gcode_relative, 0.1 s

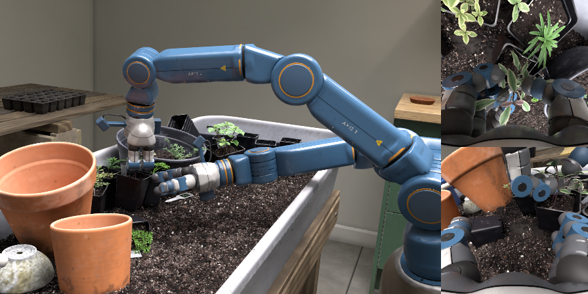R 339 610 95, 13 97 -18, 95 -18 -27, 112, tips 0 -69 116, 15 67 118, -15 66 118. L 413 654 130, 24 -2 -97, 97 -7 24, 16, tips 0 20 106, 17 -20 109, -15 -18 107. Camera -673 929 455, 89 -39 -25, -39 -92 6

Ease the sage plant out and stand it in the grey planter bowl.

T1 G91 G1 X0.7 Y-3.5 Z-0.5 A-0.3 B-0.4 C-1.2 S90.8
T1 M100 (thumb) 0.0 1.5 0.4
T1 M100 (index) 0.0 -1.8 0.3
T1 M100 (middle) 0.0 -2.3 0.3
T2 G91 G1 X-2.8 Y2.2 Z1.3 A0.7 B-0.2 C0.8 S0.5
